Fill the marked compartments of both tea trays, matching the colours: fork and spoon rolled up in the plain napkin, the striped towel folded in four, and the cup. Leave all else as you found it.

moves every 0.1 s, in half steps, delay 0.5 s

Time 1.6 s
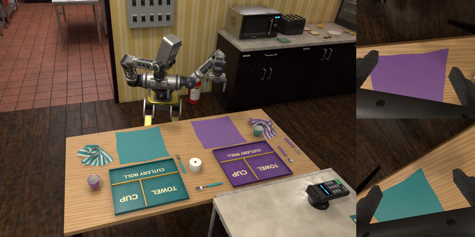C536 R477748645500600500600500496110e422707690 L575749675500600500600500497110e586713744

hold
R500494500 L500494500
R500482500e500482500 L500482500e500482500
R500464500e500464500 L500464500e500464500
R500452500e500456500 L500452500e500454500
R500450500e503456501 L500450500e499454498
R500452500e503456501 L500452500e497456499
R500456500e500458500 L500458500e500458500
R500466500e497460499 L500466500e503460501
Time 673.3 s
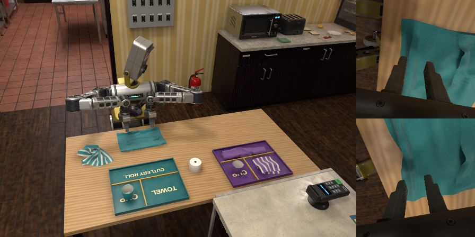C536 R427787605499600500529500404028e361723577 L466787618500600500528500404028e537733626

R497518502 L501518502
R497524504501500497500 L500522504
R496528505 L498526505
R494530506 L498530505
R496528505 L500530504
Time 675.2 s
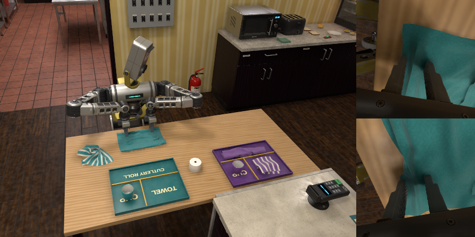C536 R425799606501600500529500404028e361729575 L466798620500600500528500404028e537739624

R501504497 L501504497
R502504495500500500495 L502504495500500500495
R502504492 L502504495499500498495
R501504493500500500495 L502504495500500500495
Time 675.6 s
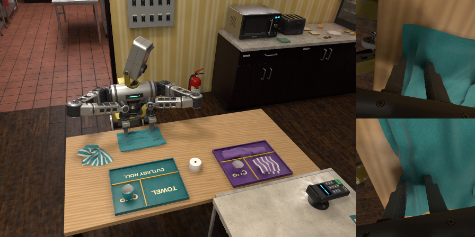C536 R425799606500600500529500404028e361729575 L466799620500600500528500404028e537739624

R502504495 L502504495500500500495
R502504495500500500496 L503504494500500500495
R502504492 L503506494500500500496
R502504492500502500497 L503506494500500500497
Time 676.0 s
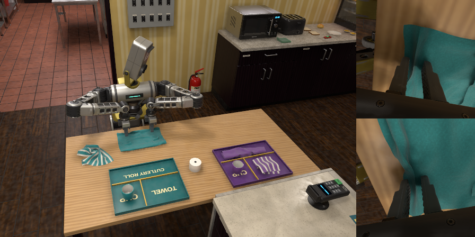C536 R425799606500600500529500404018e361730575 L466799619500600500529500404018e538739625

R501506493 L501504493500500500497
R502506495500500500497 L502504495
L501506497500500500497
R501504497
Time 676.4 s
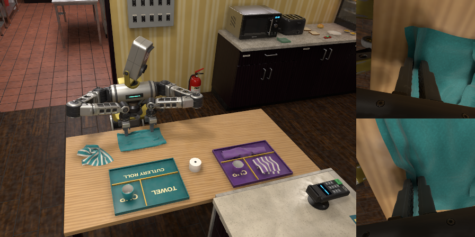C536 R425799605500600501529500404002e361730575 L466799618499600500529500404007e538740625

R499504498498500501504
L501506497500500500504
hold
hold
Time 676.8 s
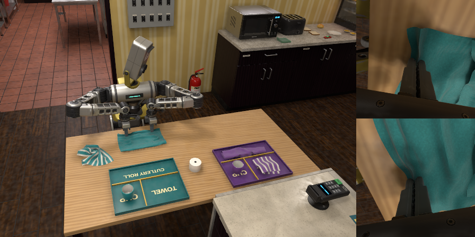C536 R426799604500600501528501404002e361730575 L466799617499600500529500404002e538740625

hold
hold
R501500497 L502502499
R503496496 L501496497
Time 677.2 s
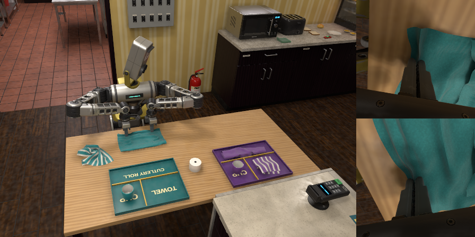C536 R426799604500600500528500404002e361730575 L467799617499600500529500404002e538740625

R503486496 L500488496499500498500
R503476496 L499478494
R505472493500498500500 L500472491
R506470490 L502470487502500499500
R505468488503500501500 L504468486504500500500
R506466485505500502500 L503466485
R506466483505500502500 L505466481504500503500
